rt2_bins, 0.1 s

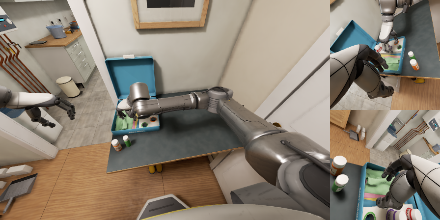R 574 107 146, 10 -5 -99, 50 87 1, 54, tips 13 16 134, 26 86 135, 7 86 135, -11 44 71. L 490 338 284, 0 0 -100, -55 83 0, 48, tips 13 -19 134, 25 -83 135, 7 -83 135, -11 -83 131. Base. Head -12 46. Camera 134 -14 632, 68 -14 -72, -20 -98 0

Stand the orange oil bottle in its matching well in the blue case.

0 115 139 128 129 128 118 123 128 128 128 128 128 128 128 128 128 128 128 128 128 128 128 128 128 128 137 128 128 128 128 128 128 128 128 128 128 128 128 128 128 128 128 128
